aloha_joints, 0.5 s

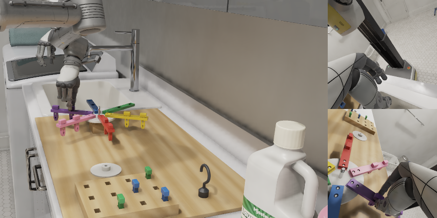R joints 94 6 -92 88 116 -98 -139, 457 90 98, -1 0 -100, -56 -83 0, 4, tips 16 36 134, 17 62 136, 7 49 68, -11 46 60. L joints 84 92 -98 102 135 -87 -121, 444 487 185, 0 0 -100, 73 69 0, 38, tips 14 -23 134, 26 -77 136, 7 -77 136, -11 -43 71. Torso joints 888. Base. Camera 146 -1330 541, 42 86 -30, 90 -42 4
[1.465, 1.606, -1.708, 1.779, 2.359, -1.516, -2.109, 0.36, 0.014, -0.023, 0.134, 0.026, -0.077, 0.136, 0.007, -0.077, 0.136, -0.011, -0.043, 0.071, 1.639, 0.111, -1.614, 1.542, 2.025, -1.703, -2.428, 0.03, 0.016, 0.036, 0.134, 0.017, 0.062, 0.136, 0.007, 0.049, 0.068, -0.011, 0.046, 0.060, 0.888, 0.000, 0.000, 0.000]

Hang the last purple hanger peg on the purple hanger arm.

[1.465, 1.606, -1.708, 1.780, 2.358, -1.516, -2.108, 0.36, 0.014, -0.023, 0.134, 0.026, -0.077, 0.136, 0.007, -0.077, 0.135, -0.011, -0.043, 0.071, 1.656, 0.137, -1.597, 1.574, 2.044, -1.710, -2.398, 0.12, 0.015, 0.028, 0.134, 0.016, 0.071, 0.136, 0.007, 0.048, 0.071, -0.011, 0.045, 0.063, 0.888, 0.000, 0.000, 0.000]
